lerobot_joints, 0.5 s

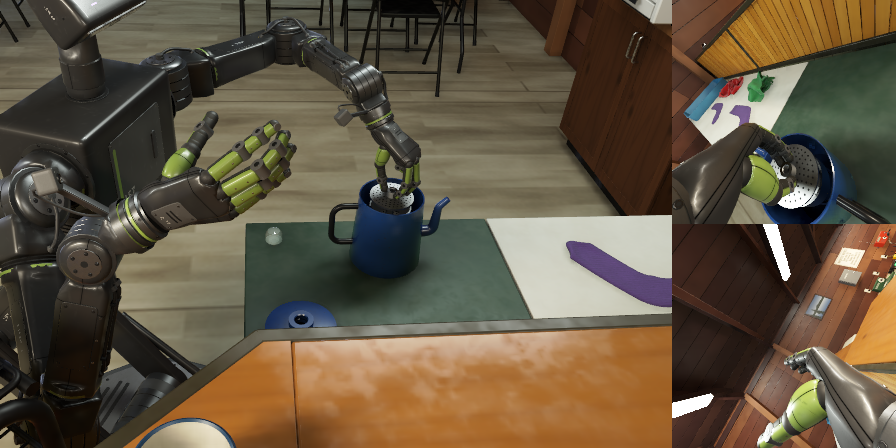R joints 33 39 19 136 -124 43 -70, 396 -250 561, 32 82 47, 84 -47 27, 96, tips 15 -12 123, 21 106 124, 4 106 125, -13 107 122, -28 104 102. L joints 95 62 -90 108 76 -61 34, 519 243 182, -2 -3 -100, -96 29 1, 18, tips 14 -28 124, 24 -61 125, 6 -62 126, -10 -42 59, -21 -41 54. Torso joints 387. Base. Camera 638 -825 909, -17 77 -61, 97 25 6
{"right_j1.pos": 33.0, "right_j2.pos": 39.1, "right_j3.pos": 19.5, "right_j4.pos": 136.1, "right_j5.pos": -124.2, "right_j6.pos": 42.6, "right_j7.pos": -70.4, "right_grip.pos": 100, "right_thumb_x.pos": 15.0, "right_thumb_y.pos": -12.0, "right_thumb_z.pos": 123.1, "right_index_x.pos": 21.1, "right_index_y.pos": 105.6, "right_index_z.pos": 124.2, "right_middle_x.pos": 4.0, "right_middle_y.pos": 106.3, "right_middle_z.pos": 125.3, "right_ring_x.pos": -12.5, "right_ring_y.pos": 106.7, "right_ring_z.pos": 121.6, "right_little_x.pos": -28.1, "right_little_y.pos": 104.4, "right_little_z.pos": 102.2, "left_j1.pos": 94.7, "left_j2.pos": 61.8, "left_j3.pos": -89.6, "left_j4.pos": 107.6, "left_j5.pos": 75.6, "left_j6.pos": -61.1, "left_j7.pos": 34.0, "left_grip.pos": 19, "left_thumb_x.pos": 13.9, "left_thumb_y.pos": -28.5, "left_thumb_z.pos": 124.2, "left_index_x.pos": 23.8, "left_index_y.pos": -60.6, "left_index_z.pos": 125.1, "left_middle_x.pos": 6.0, "left_middle_y.pos": -62.5, "left_middle_z.pos": 125.6, "left_ring_x.pos": -10.1, "left_ring_y.pos": -42.0, "left_ring_z.pos": 59.4, "left_little_x.pos": -21.3, "left_little_y.pos": -40.8, "left_little_z.pos": 53.7, "t1.pos": 386.9, "forward.pos": 0.0, "left.pos": 0.0, "turn_left.pos": 0.0}

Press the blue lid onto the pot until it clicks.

{"right_j1.pos": 33.3, "right_j2.pos": 39.2, "right_j3.pos": 19.3, "right_j4.pos": 136.0, "right_j5.pos": -124.3, "right_j6.pos": 42.8, "right_j7.pos": -70.2, "right_grip.pos": 100, "right_thumb_x.pos": 14.9, "right_thumb_y.pos": -12.0, "right_thumb_z.pos": 123.1, "right_index_x.pos": 21.1, "right_index_y.pos": 105.6, "right_index_z.pos": 124.3, "right_middle_x.pos": 3.9, "right_middle_y.pos": 106.3, "right_middle_z.pos": 125.3, "right_ring_x.pos": -12.6, "right_ring_y.pos": 106.7, "right_ring_z.pos": 121.6, "right_little_x.pos": -28.2, "right_little_y.pos": 104.3, "right_little_z.pos": 102.2, "left_j1.pos": 94.7, "left_j2.pos": 61.6, "left_j3.pos": -85.3, "left_j4.pos": 109.5, "left_j5.pos": 92.8, "left_j6.pos": -54.9, "left_j7.pos": 38.3, "left_grip.pos": 61, "left_thumb_x.pos": 14.8, "left_thumb_y.pos": -9.5, "left_thumb_z.pos": 124.4, "left_index_x.pos": 23.8, "left_index_y.pos": -83.5, "left_index_z.pos": 125.6, "left_middle_x.pos": 6.0, "left_middle_y.pos": -83.8, "left_middle_z.pos": 125.7, "left_ring_x.pos": -10.1, "left_ring_y.pos": -41.0, "left_ring_z.pos": 63.6, "left_little_x.pos": -21.3, "left_little_y.pos": -39.9, "left_little_z.pos": 57.7, "t1.pos": 385.9, "forward.pos": 0.1, "left.pos": 0.0, "turn_left.pos": 0.0}
